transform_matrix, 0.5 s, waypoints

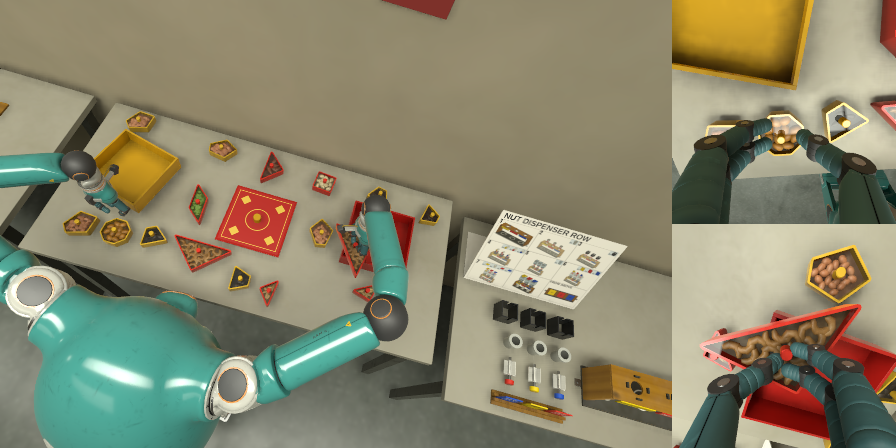R 550 -353 115, -1 0 -100, 87 50 -1, 1, tips 0 -9 145, 12 15 147, -12 4 144. L 348 348 105, 1 0 -100, 0 -100 0, 26, tips 0 22 146, 12 -21 146, -12 -20 146. Base. Camera 42 -315 1208, 44 4 -89, 37 -92 14
right matrix: -0.497 0.868 -0.012 0.550 0.868 0.497 -0.003 -0.353 0.004 -0.012 -1.000 0.115; gripper: 0.001; thumb: 0.000 -0.009 0.145; index: 0.012 0.015 0.147; middle: -0.012 0.004 0.144
left matrix: 1.000 0.000 0.009 0.348 0.000 -1.000 0.003 0.348 0.009 -0.003 -1.000 0.105; gripper: 0.026; thumb: 0.000 0.022 0.146; index: 0.012 -0.021 0.146; middle: -0.012 -0.020 0.146
base: 0.000 0.000 0.000

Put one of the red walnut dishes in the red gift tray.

right matrix: -0.034 0.999 -0.005 0.618 0.999 0.034 -0.007 -0.356 -0.007 -0.005 -1.000 0.115; gripper: 0.000; thumb: 0.000 -0.005 0.143; index: 0.012 0.004 0.142; middle: -0.012 0.006 0.144
left matrix: 1.000 0.000 0.009 0.348 0.000 -1.000 0.002 0.348 0.009 -0.002 -1.000 0.105; thumb: 0.000 0.023 0.145; middle: -0.012 -0.021 0.146
